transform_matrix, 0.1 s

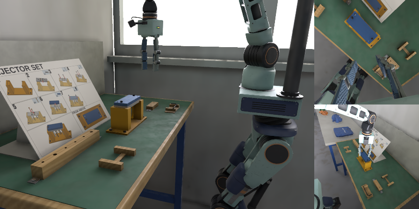R 468 193 246, 1 -1 -100, 89 -46 1, 60. Base. Camera 98 1122 346, 33 -91 -26, -94 -34 2
matrix: 0.461 0.887 0.005 0.468 0.887 -0.461 -0.014 0.193 -0.010 0.011 -1.000 0.246; gripper: 0.060
base: 0.000 0.000 0.000

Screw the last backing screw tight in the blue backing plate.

done
